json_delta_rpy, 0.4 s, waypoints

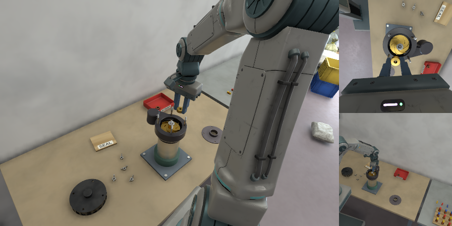R 372 -271 1072, 0 0 -100, 99 11 0, 24. Base. Camera 65 210 1529, 45 -61 -65, -75 -66 10

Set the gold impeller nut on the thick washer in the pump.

{"arm": {"position": {"x": 14.9, "y": 22.5, "z": -34.8}, "rotation": {"roll": 0.3, "pitch": -0.3, "yaw": 32.7}, "grip": 0.00}}
